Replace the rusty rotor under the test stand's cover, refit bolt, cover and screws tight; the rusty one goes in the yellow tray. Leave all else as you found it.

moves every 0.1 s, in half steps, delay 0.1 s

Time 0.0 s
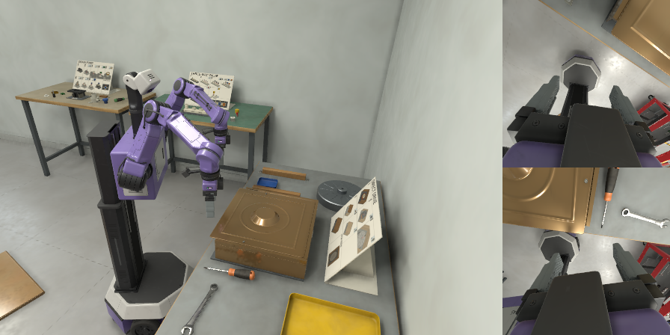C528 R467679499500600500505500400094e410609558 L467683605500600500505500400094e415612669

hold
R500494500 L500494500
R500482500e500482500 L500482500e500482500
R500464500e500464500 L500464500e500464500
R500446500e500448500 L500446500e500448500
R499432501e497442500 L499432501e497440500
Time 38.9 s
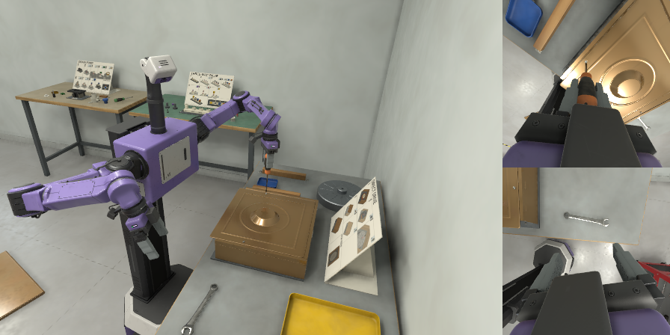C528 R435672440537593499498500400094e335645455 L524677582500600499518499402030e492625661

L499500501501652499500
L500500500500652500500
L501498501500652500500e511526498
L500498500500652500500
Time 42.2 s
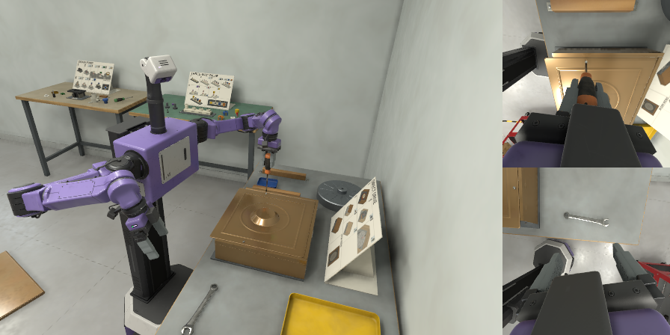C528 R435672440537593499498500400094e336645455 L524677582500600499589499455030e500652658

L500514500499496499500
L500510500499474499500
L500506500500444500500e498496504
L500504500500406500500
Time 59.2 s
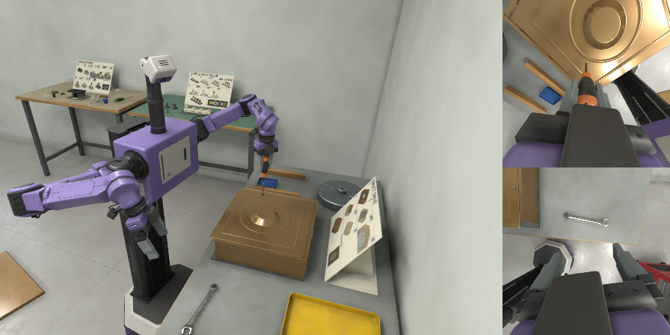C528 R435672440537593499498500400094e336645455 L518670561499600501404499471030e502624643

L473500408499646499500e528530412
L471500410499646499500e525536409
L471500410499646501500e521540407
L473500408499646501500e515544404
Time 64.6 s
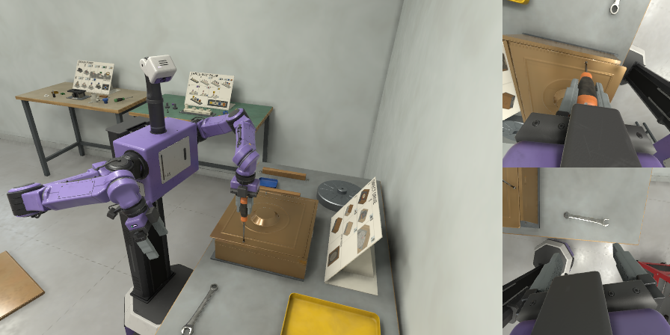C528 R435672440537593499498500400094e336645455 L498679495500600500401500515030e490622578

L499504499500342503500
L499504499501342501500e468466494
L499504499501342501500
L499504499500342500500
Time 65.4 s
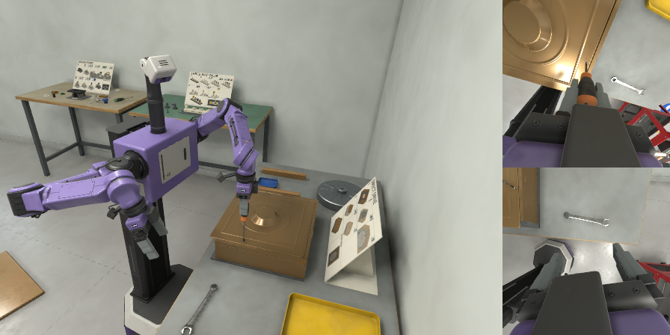C528 R435672440537593499498500400094e336645455 L498679495500600499499499400030e479610576

L499504499499360501500e476488492
L499504499500384500500e489496494
L500504497499422501500
hold
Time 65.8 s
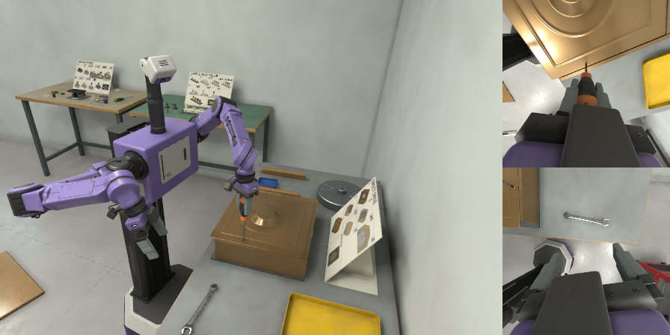C528 R435672440537593499498500400094e336645455 L498679495501600499570499429030e474608575

hold
L499504499
hold
hold
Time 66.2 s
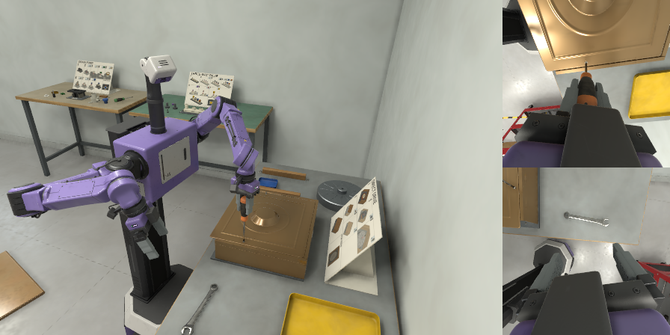C528 R435672440537593499498500400094e336645455 L499679495500600499582499443030e474608574

L499496499
L499488499500506500500
L499486499500528500500
L499486499500558500500
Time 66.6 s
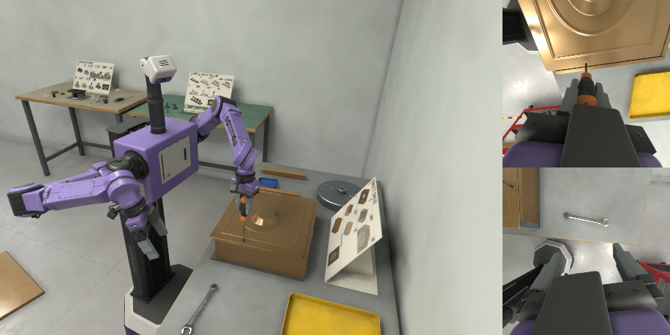C528 R435672439537593499498500400094e336645455 L498678495501600499580499440030e474607575

L500492500500594500500
L501496501500622500500e539520513
L501500501500640500500
L501500501500648500500
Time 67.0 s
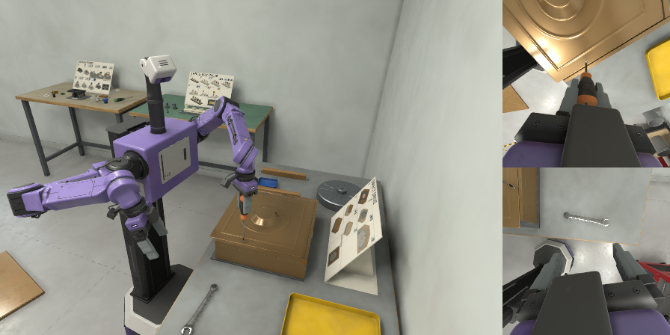C528 R435672440537593499498500400094e335645455 L498677495500600499543499410030e477609576

L501500501500650500500e541532512
L500498500499650499500
L499498501499650499500e539538507
L501498501500652497500
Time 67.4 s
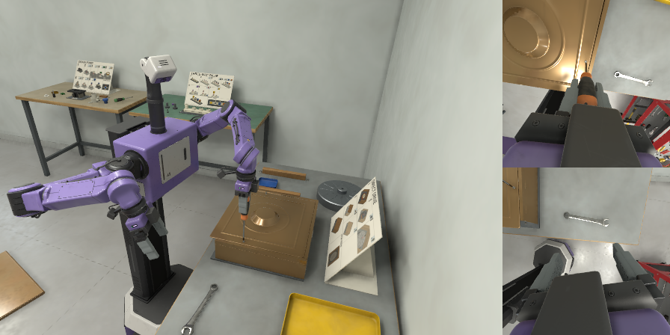C528 R435672440537593499498500400094e335645455 L498677495499600499455498411030e485614578

L501500501501652499500
L501500501501652499500e527540500
L500500500501652499500
L500500500500652500500e524542502
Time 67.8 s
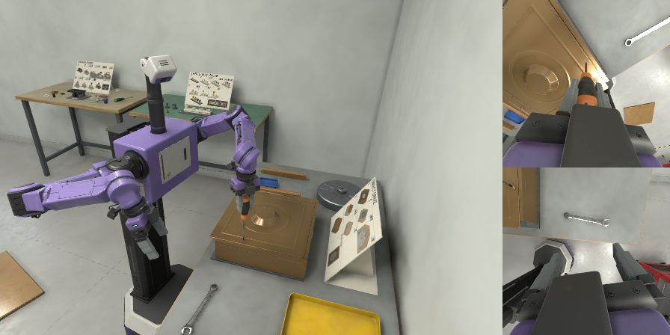C528 R435672440537593499498500400094e335645455 L498677495499600500407499464030e488619578

L501498501500650500500
L501500501500650500500e520544498
L501498501499650499500
L500500500499652499500e517544498
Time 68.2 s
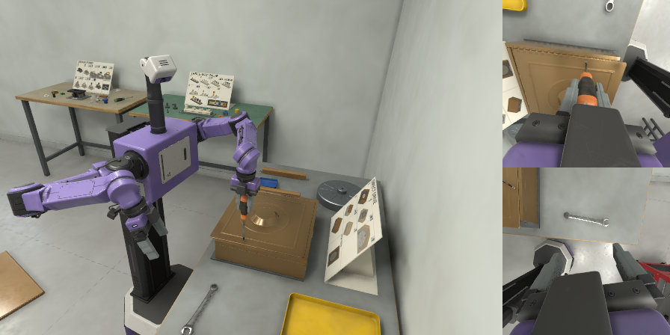C528 R435672440537593499498500400094e335645455 L498677495499600501410499544030e492625578

L500500500499652499500
L500500500500652497500e513546496
L501498501500652497500
L501500501501652499500e507544493
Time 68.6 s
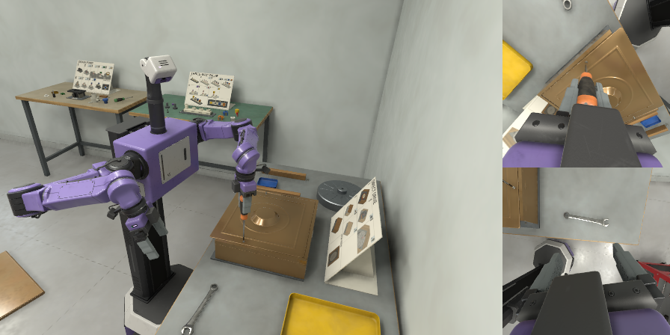C528 R435672440537593499498500400094e336645455 L498677495500600501471500596030e494632578

L501500501500652500500
L500500500500652500500e505548490
L500500500500650500500
L500500500499650499500e502550490
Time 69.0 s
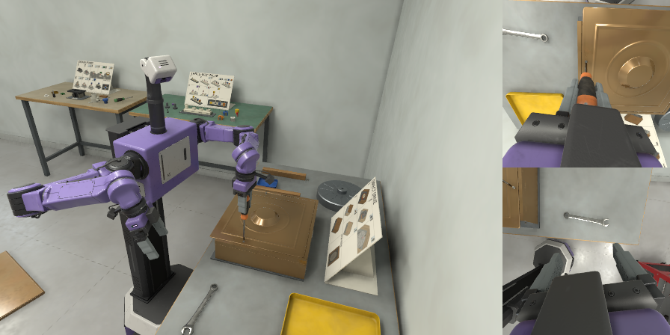C528 R435672440537593499498500400094e336645455 L498677495501600500551499586030e495639577

L500500500499652499500
L500500500499652499500
L500498500501652499500
L500498500501648499500e496518496
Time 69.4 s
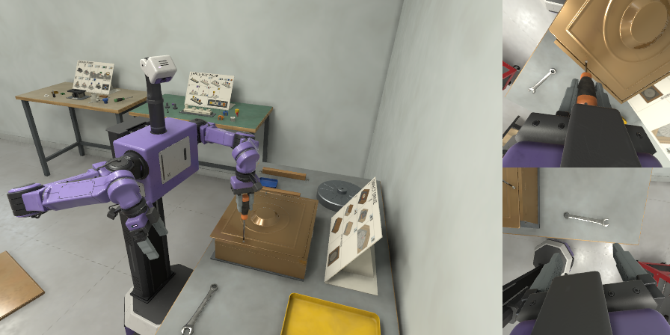C528 R435672440537593499498500400094e336645455 L499677495501600499598499521030e496646576

L500498500501634499500
L500500500500612500500
L500500500500574500500
L500500500500540500500
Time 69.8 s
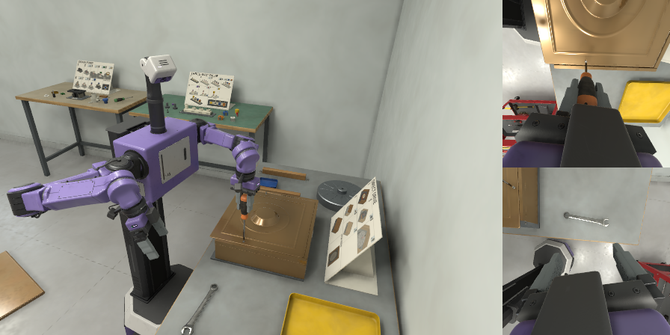C528 R435672440537593499498500400094e335645455 L499677495501600499588499452030e495649575

L499500501
hold
hold
hold
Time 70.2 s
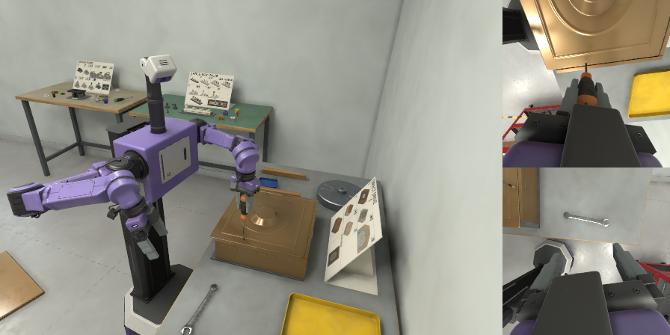C528 R435672440537593499498500400094e335644455 L498677495500600499582499443030e495650575

L501504501
L501510501
L501514501
L500516500500496500500
L500512500500472500500
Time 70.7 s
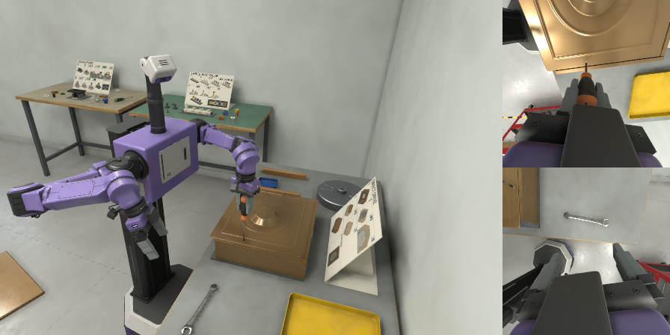C528 R435672440537593499498500400094e335644455 L499678495500600499582499443030e495651575

L500506500500442500500
L500504500500406500500e505480509
L501504501499378501500
L503504500499362501500
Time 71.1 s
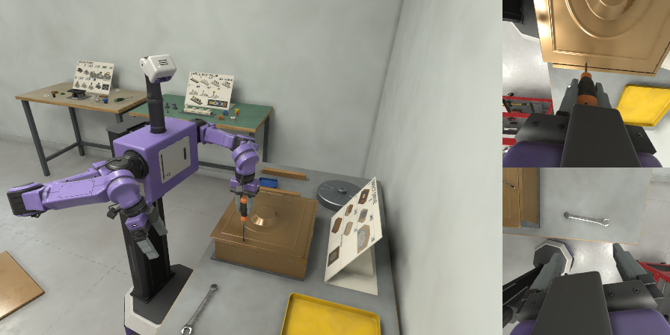C528 R435672440537593499498500400094e335644455 L498679495501600499598499480030e496648576

L500504500499354501500e505458512
L500504500500350500500
L501504499501348501500e497458508
L501504499501348501500
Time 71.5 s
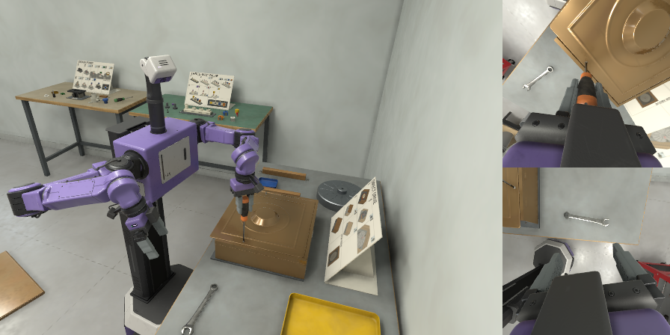C528 R435672440537593499498500400094e335645455 L498679495501600499588499548030e496643577

L501504499501348501500e493458504
L500504500500348500500
L500504500500348500500e490460504
L500504500500348500500
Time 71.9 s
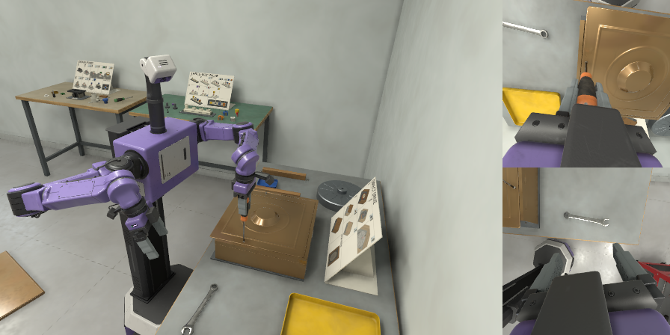C528 R435672440537593499498500400094e335645455 L498679495501600500525500597030e496636578

L500504500501348501500e486460502
L500504500501348501500
L500504500501348501500e484464501
L500504500501348501500
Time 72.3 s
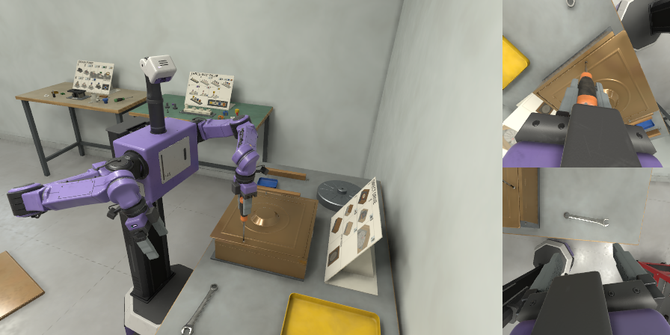C528 R435672440537593499498500400094e336645455 L498679495500600501446500584030e493629579

L500504500501348501500
L500504500501348501500e477462499
L500504500501348501500
L500504500501348501500
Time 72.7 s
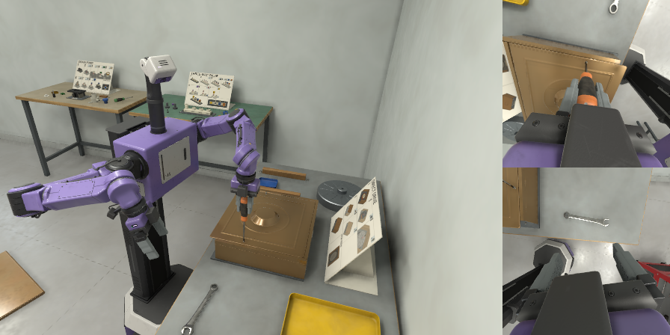C528 R435672440537593499498500400094e336645455 L498679495499600500402499517030e490622578

L500504500501348501500e473464497
L500504500501348501500
L497504500500350500500
L497504500500350500500e466466493
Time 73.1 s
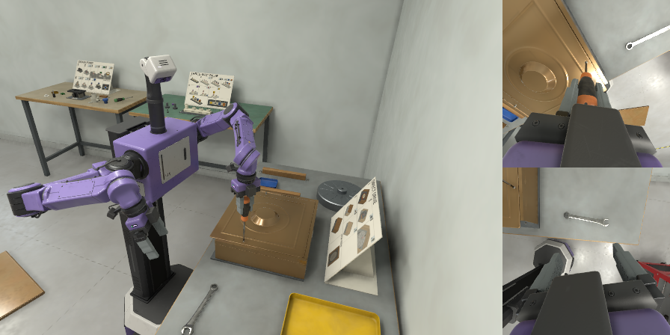C528 R435672440537593499498500400094e336645455 L499679495499600500420499439030e486617578

L499504499500348500500
L499504499501348501500
L500504500500348503500e462474488
L500504500500348503500
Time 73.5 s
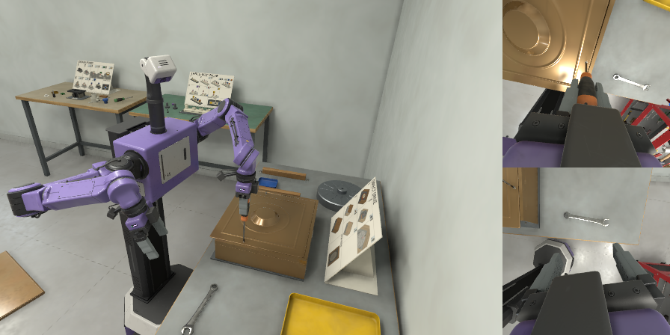C528 R435672440537593499498500400094e336645455 L499679495499600499490499401030e481611577

L500504500500352500500e465480489
L499504499500366500500e476488492
L499502499500388500500
L500496500500426500500
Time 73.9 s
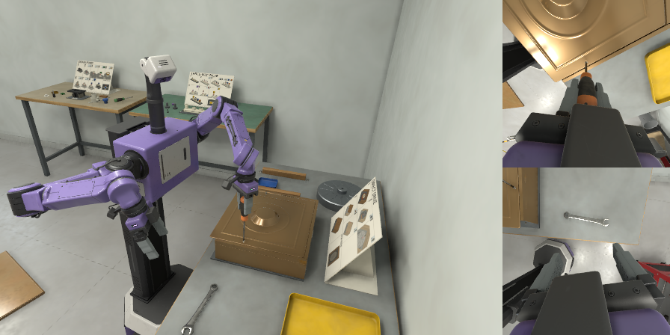C528 R435672440537593499498500400094e336645455 L499679495500600499568499427030e475608575

L500488500500464500500
L500486500500512500500
L500486500500552500500
L499492501500592500500e531514513
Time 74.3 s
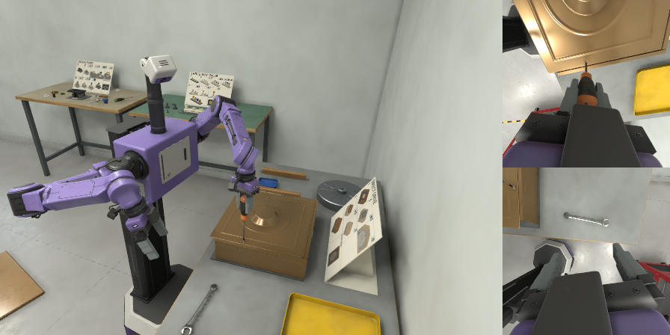C528 R435672439537593499498500400094e335645455 L499677495500600499572499431030e474607575

L499496501500620500500e539520513
L500498500500638500500
L500500500500646500500
L500500500500650500500e539532510
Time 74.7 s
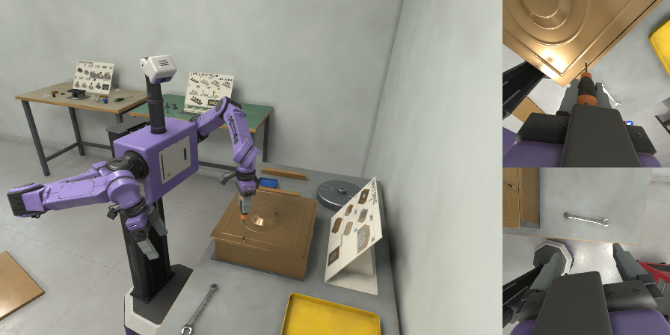C528 R435672440537593499498500400094e335645455 L498677495500600499521499402030e478609576

L500500500500652500500
L501498501500652500500
L501498501500652500500
L501500501500652500500
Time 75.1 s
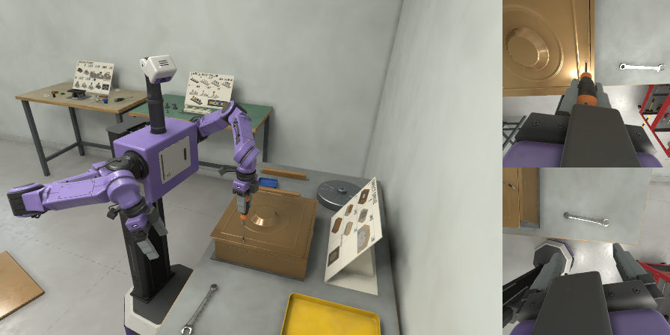C528 R435672440537593499498500400094e335645455 L498677495499600500434499425030e485615578

L500500500499652499500e527534503
L501500501499652499500
L500500503499650499500e527536500
L501498501501650499500
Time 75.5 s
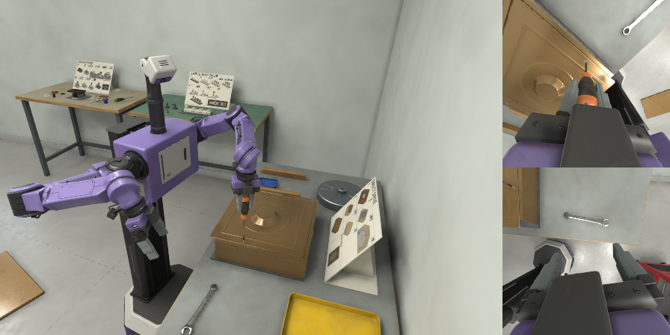C528 R435672440537593499498500400094e336645455 L498677495499600500400499497030e489620579

L501498501501650499500e521542500
L500498500501652499500
L500500500499652499500
L500500500499652499500e518544499
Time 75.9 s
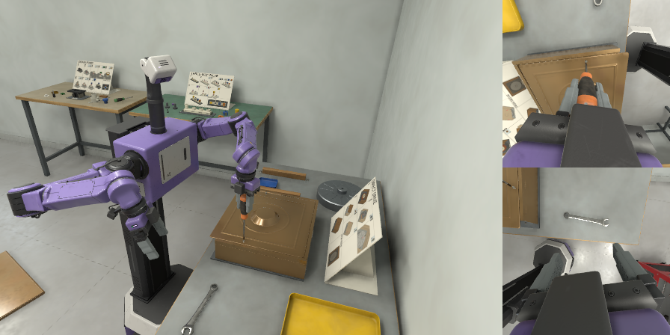C528 R435672440537593499498500400094e335645455 L499676495500600501423499564030e492625578

L501500501499652499500
L501500501500652500500e514548495
L501500501501652499500
L500500500501652499500e509548495
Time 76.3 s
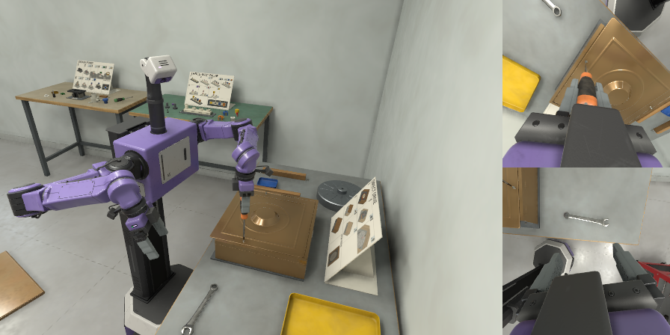C528 R435672440537593499498500400094e336645455 L499677495501600501506499600030e495634578

L500500500499650499500
L500500500500650500500e506548495
L501500501500650500500
L500500500500652500500e499548487
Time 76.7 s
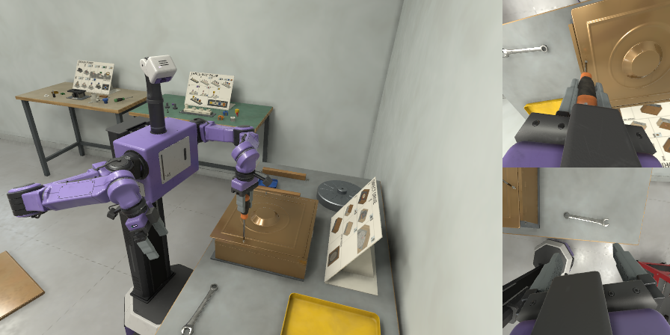C528 R435672440537593499498500400094e335645455 L499677495501600500577499564030e496641577

L500500500500652500500
L500500500499652499500
L500498500499648499500
L500498500499634499500
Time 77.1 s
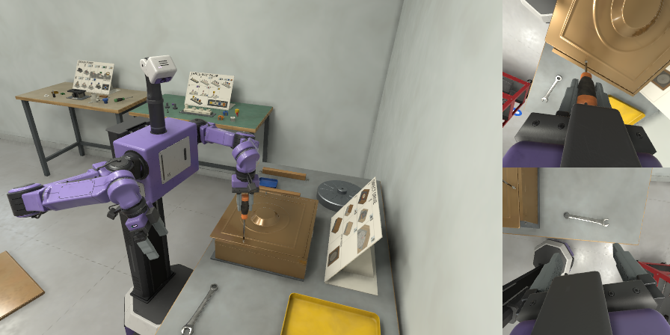C528 R435672439537593499498500400094e336645455 L499676495501600499600499497030e496646576

L500498500500612500500e492530486
L500500500501574499500
hold
L500500500500516500500
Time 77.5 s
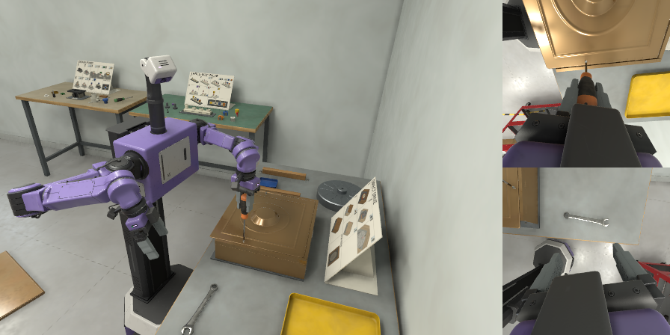C528 R435672440537593499498500400094e336645455 L499676495500600499582499443030e495651574

hold
hold
hold
L499506501
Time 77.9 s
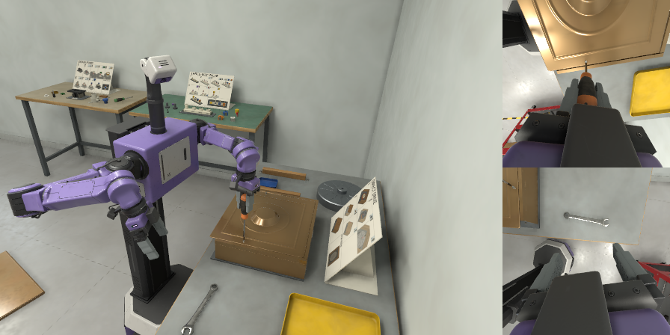C528 R435672440537593499498500400094e336645455 L499676495500600499580499440030e494652574

L497510500
L499516501501500499500
L499516501501496499500
L500512500500472500500
